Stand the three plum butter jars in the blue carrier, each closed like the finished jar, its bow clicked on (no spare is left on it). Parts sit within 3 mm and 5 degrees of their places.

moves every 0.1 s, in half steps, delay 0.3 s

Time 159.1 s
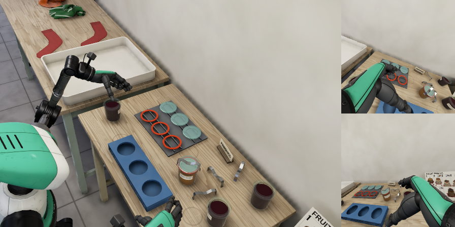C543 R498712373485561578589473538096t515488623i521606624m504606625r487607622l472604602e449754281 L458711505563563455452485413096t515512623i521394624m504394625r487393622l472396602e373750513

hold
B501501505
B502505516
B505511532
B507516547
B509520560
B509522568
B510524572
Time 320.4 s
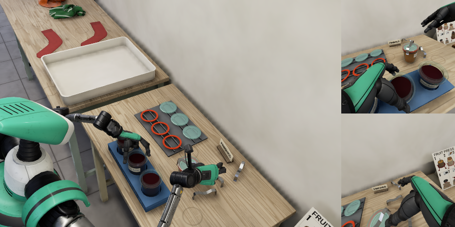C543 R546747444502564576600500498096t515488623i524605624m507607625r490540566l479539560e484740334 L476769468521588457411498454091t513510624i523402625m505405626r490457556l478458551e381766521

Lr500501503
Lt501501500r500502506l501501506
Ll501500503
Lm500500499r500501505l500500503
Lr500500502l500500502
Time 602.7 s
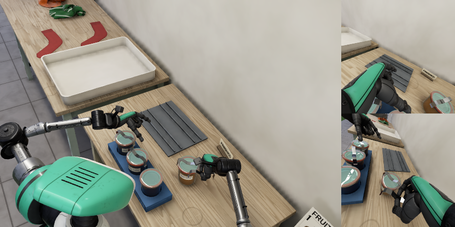C543 R540756440474597501501500600002t518533607i518556608m507544565r490541558l478541553e560721332 L484747489575564484479500402071t515512623i515395623m506456574r491460566l479461560e359730454

R390498500502520501500m500500501e486466535
R392498499501520503500r500500501e479462545
R399498499499518502500l501499501e475462550
R422508500499516502500
R447514502502512501500
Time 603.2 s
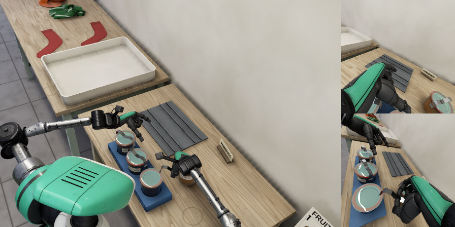C543 R511754441475597506519499598002t518533607i519556608m507545564r490542557l478542552e558713338 L484747489575564484479500402071t515512623i515395623m506456574r491460566l479461560e359730454

R474518500502508501500
R490514498500504500500l500501499
Rt500506497i500494497m500500499r500501499
R500502500r500501498
Rl500500499
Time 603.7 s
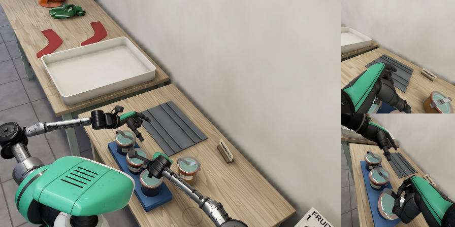C543 R493756441476597509531499595002t518533607i519556608m507545564r490542558l479541553e553708348 L484747489575564484479500402071t515512623i515395623m506456574r491460566l479461560e359730454

R500500500i501494497
hold
R500500500500502500500
hold
hold
hold
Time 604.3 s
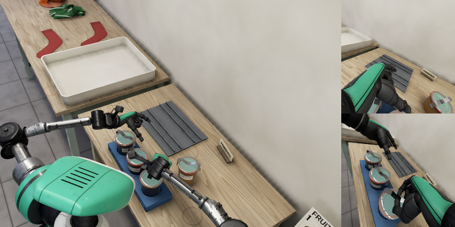C543 R493757441476597509532499595002t518533607i518556608m507545563r490543556l478542551e553708348 L484747489575564484479500402071t515512623i515395623m506456574r491460566l479461560e359730454

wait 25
R498502499498500495500
R495506502493500491500
R492512503491500485500
R491520505491500485500
R493526501
R497528501499500497500
